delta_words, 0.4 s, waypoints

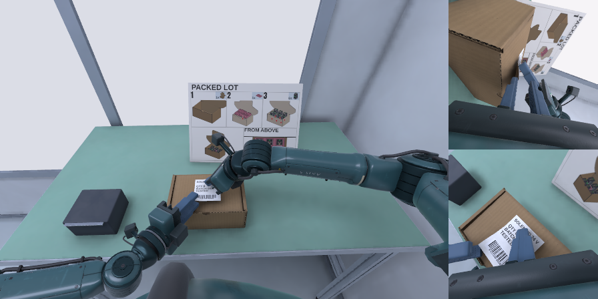R -43 463 378, -55 78 31, 51 1 86, 0. L -81 448 299, 49 18 85, 1 -98 20, 22. Base. Camera 572, 0 67 75, 100 0 0

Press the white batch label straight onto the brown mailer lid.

R right 1 up 3 near 7 tipright 1 L left 81 up 26 near 14 tipaway 1 cw 11 tipleft 3 open 58 B500500500
